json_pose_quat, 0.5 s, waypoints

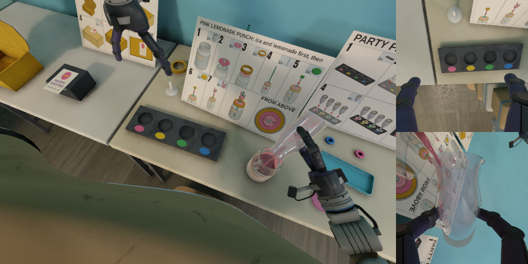R 358 -140 197, 75 64 18, -41 23 88, 49, tips 0 -38 145, 0 28 146. L 370 293 269, 0 0 -100, 0 -100 0, 126, tips 0 75 146, 0 -74 147. Base. Camera 81 23 580, 44 17 -88, 37 -93 0
{"right": {"position": [0.358, -0.140, 0.197], "rotation": [0.472, 0.128, 0.628, 0.605], "gripper": 0.049, "thumb": [0.000, -0.038, 0.145], "index": [0.000, 0.028, 0.146]}, "left": {"position": [0.370, 0.293, 0.269], "rotation": [0.000, 1.000, 0.000, -0.001], "gripper": 0.126, "thumb": [0.000, 0.075, 0.146], "index": [0.000, -0.074, 0.147]}, "base": [0.000, 0.000, 0.000]}

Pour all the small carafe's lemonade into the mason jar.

{"right": {"position": [0.353, -0.137, 0.204], "rotation": [0.507, 0.084, 0.621, 0.592], "gripper": 0.034, "thumb": [0.000, -0.005, 0.135], "index": [0.000, -0.016, 0.125]}}
